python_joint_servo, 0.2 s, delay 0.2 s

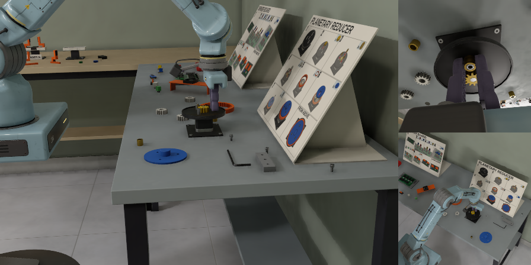R joints 15 42 4 95 -18 51 -23, 599 -114 66, 0 0 -100, 3 -100 0, 13. Torso joints 416. Camera 469 -1267 349, 8 95 -29, 100 -9 -2
arm.servo_j([0.258, 0.728, 0.076, 1.651, -0.310, 0.886, -0.406])
arm.gripper.move(0.013)
torso.move(0.416)

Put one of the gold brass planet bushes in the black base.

arm.servo_j([0.257, 0.729, 0.076, 1.651, -0.310, 0.884, -0.405])
arm.gripper.move(0.027)
